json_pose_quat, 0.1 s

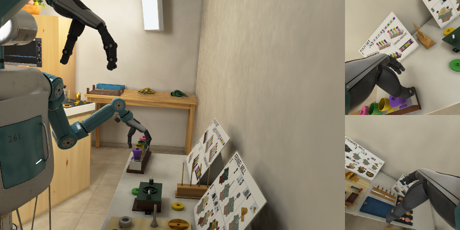R 438 -177 611, 0 0 -100, 100 0 0, 96, tips 15 -12 123, 21 106 124, 4 106 125. L 294 583 169, -1 1 -100, -92 -39 1, 58, tips 15 -10 124, 21 -83 125, 4 -83 125. Base. Camera 804 -838 662, -23 95 -21, 96 25 7
{"right": {"position": [0.438, -0.177, 0.611], "rotation": [0.001, -0.707, -0.707, 0.001], "gripper": 0.096, "thumb": [0.015, -0.012, 0.123], "index": [0.021, 0.106, 0.124], "middle": [0.004, 0.106, 0.125]}, "left": {"position": [0.294, 0.583, 0.169], "rotation": [0.001, -0.834, 0.551, 0.007], "gripper": 0.058, "thumb": [0.015, -0.010, 0.124], "index": [0.021, -0.083, 0.125], "middle": [0.004, -0.083, 0.125]}, "base": [0.000, 0.000, 0.000]}

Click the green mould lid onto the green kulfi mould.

{"left": {"position": [0.314, 0.533, 0.159], "rotation": [0.000, -0.876, 0.482, 0.002], "thumb": [0.015, -0.011, 0.124], "index": [0.021, -0.084, 0.125]}}
